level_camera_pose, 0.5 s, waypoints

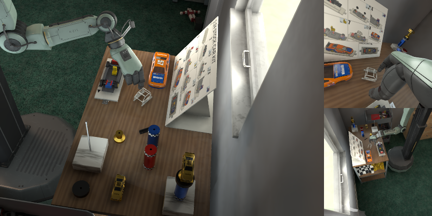R -28 977 945, 10 99 8, 58 1 -81, 43, tips 19 14 149, 19 99 150, 8 53 89, -13 49 80. Camera 1850, 7 77 63, 100 -9 0
R493744486510599508558501419043t500500500i500500500m500500500r500500500

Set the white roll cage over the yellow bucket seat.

R500749479496600495577500436043i500499500
